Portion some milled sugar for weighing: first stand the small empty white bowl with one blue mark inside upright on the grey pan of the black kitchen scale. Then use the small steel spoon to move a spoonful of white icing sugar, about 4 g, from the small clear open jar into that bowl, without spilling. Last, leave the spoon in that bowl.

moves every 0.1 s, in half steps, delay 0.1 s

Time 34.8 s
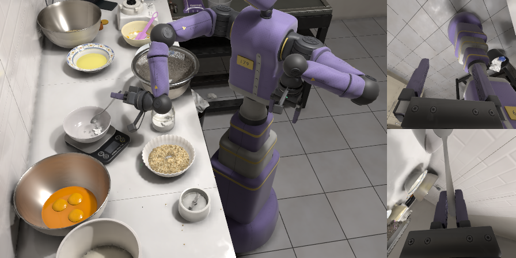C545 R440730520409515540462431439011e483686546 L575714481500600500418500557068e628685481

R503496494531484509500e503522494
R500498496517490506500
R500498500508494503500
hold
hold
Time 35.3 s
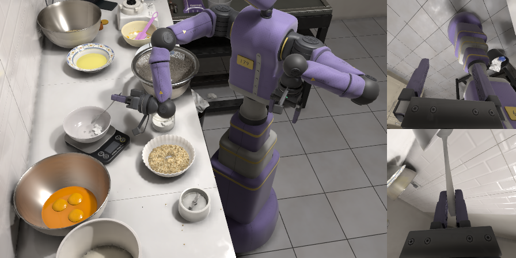C545 R440730518405502531474444422011e483690545 L575714481500600500418500557068e628685481

hold
hold
hold
R499498506
hold
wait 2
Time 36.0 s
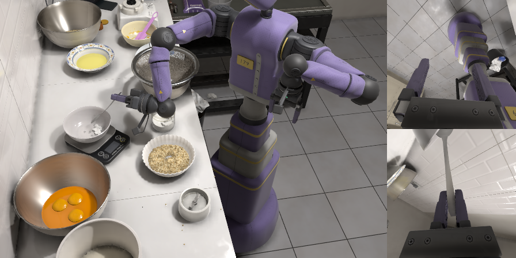C545 R440730519405502531474443422011e483690545 L575714481500600500418500557068e628685481

R498498504494504497500
R495498506486508495500
R495500510475514491500
R493500511465520486500
R491500511459524484500
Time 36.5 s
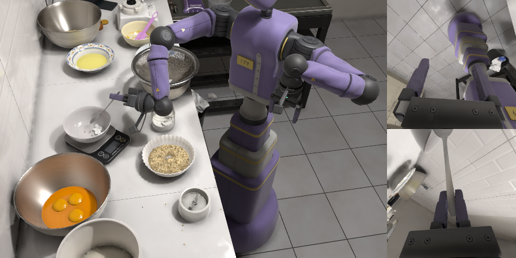C545 R439730520408512538464435433011e482689546 L575714481500600500418500557068e628685481

R491502511457524484500
R493502511458524482500
R493504511456524479500
R491506511456524479500
R489506511458522478500
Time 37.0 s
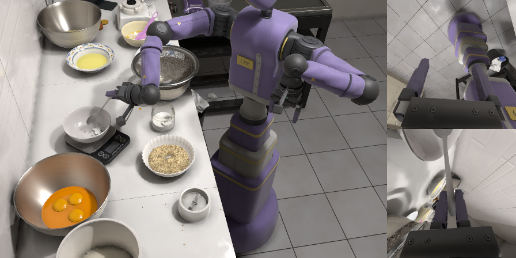C545 R436731522424545546440424475011e479688551 L575714481500600500418500557068e628685481

R489508511458520474500
R489510511458520474500
R489510511458518474500
R489512509459516472500
R487512509459516470500
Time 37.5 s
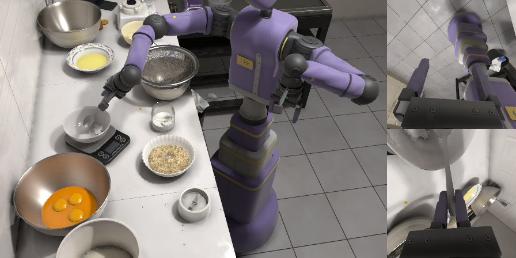C545 R433734524448578534421440516011e476687560 L575714481500600500418500557068e628685481

R485512509461514468500
R485516511463512468500
R487518509463510470500
R487520509465508472500
R487520509466506474500
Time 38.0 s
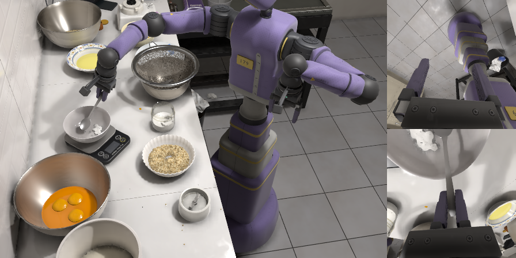C545 R428739526478597505412477542011e473689568 L575714481500600500418500557068e628685481

R491522507472502481500
R493524507479500486500
R497522506487500493500
R504518502492500497500
R506512503
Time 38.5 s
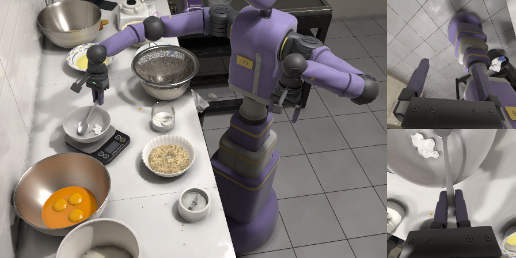C545 R425745527492599485411499545011e473694569 L575714481500600500418500557068e628685481

R506506503
hold
hold
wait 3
R508496503
R510496503
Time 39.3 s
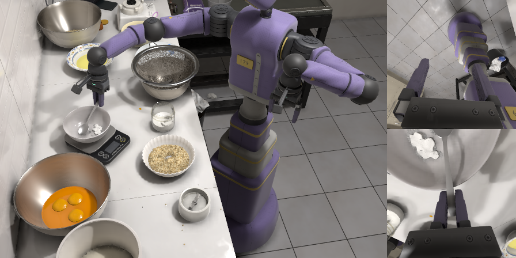C545 R425747527492599485411500545011e473695569 L575714481500600500418500557068e628685481

hold
R506498501
hold
hold
hold
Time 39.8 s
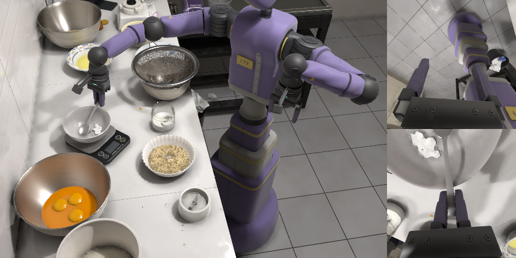C545 R426747527492599485411500545011e473695570 L575714481500600500418500557068e628685481

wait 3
R506498503498500500516
hold
hold
R504498502
hold
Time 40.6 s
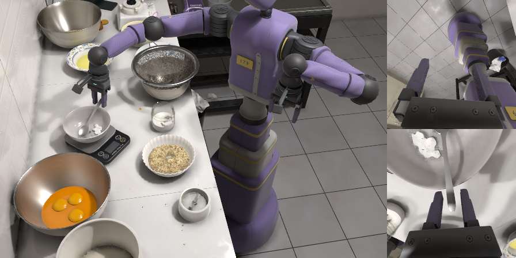C545 R426747527492598484411501545027e473695570 L575714482500600500418500557068e628685481

hold
R506492503500500502505
R508482505
R507464509500500500507e498476502
R509446513e497470508
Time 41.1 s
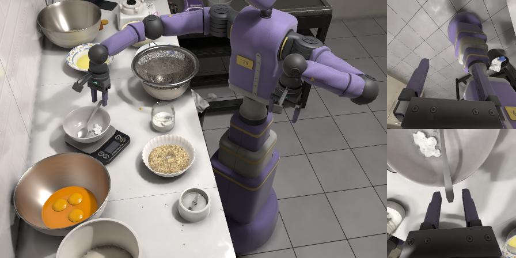C545 R426743527492598484411500545039e473692572 L575714482500600500418500557068e628685481

R514432520500500500507
R519424530
R520426536
R522434536
R519450532
